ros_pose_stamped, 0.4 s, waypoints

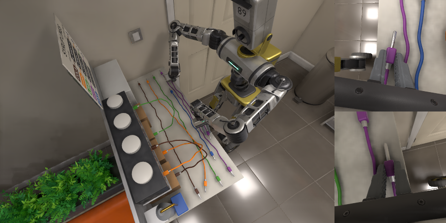R 322 -388 869, -3 -50 -86, -100 5 0, 15. L 340 140 872, -8 52 -85, 96 -18 -21, 15. Base. Camera 660 432 1821, -16 -50 -85, -88 47 -12
right_pose: {position: {x: 0.3218, y: -0.3877, z: 0.8692}, orientation: {x: 0.667, y: -0.698, z: 0.178, w: 0.189}}
right_gripper: {position: 0.0148}
left_pose: {position: {x: 0.3400, y: 0.1401, z: 0.8725}, orientation: {x: -0.758, y: -0.591, z: -0.134, w: 0.241}}
left_gripper: {position: 0.0150}
base: {forward: 0.0000, left: 0.0000, turn_left: 0.000}

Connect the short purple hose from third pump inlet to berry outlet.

right_pose: {position: {x: 0.3494, y: -0.3386, z: 0.9928}, orientation: {x: 0.723, y: -0.640, z: 0.201, w: 0.167}}
right_gripper: {position: 0.0000}
left_pose: {position: {x: 0.3795, y: 0.1023, z: 0.9892}, orientation: {x: -0.795, y: -0.544, z: -0.165, w: 0.213}}
left_gripper: {position: 0.0000}
base: {forward: 0.0003, left: 0.0000, turn_left: 0.000}
